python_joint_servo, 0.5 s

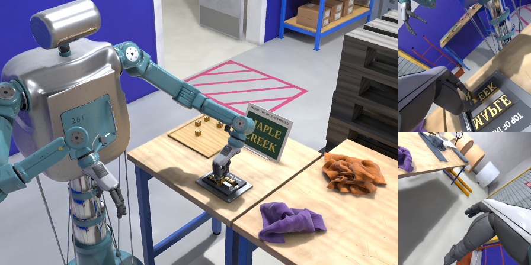R joints 60 42 -58 126 39 -97 65, 449 -164 279, 0 0 -100, 100 0 0, 96, tips 15 -12 123, 21 106 124, 4 106 125. L joints 28 41 -17 66 81 -89 -95, 418 365 68, 0 0 -100, 0 100 0, 9, tips 15 -30 124, 16 -64 125, 7 -44 63. Torso joints 449. Base. Camera 1453 -781 1274, -60 59 -54, 71 71 -1
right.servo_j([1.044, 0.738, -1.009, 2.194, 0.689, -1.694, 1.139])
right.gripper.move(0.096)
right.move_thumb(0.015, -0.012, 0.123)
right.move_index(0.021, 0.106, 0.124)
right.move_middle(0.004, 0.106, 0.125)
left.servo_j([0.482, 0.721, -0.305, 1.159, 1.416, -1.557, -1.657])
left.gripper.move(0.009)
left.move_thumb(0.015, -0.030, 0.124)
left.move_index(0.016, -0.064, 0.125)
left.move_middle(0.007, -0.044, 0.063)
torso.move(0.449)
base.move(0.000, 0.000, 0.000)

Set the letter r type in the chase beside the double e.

left.servo_j([0.538, 0.679, -0.280, 0.923, 1.494, -1.597, -1.842])
left.gripper.move(0.000)
left.move_thumb(0.016, -0.041, 0.121)
left.move_index(0.017, -0.052, 0.122)
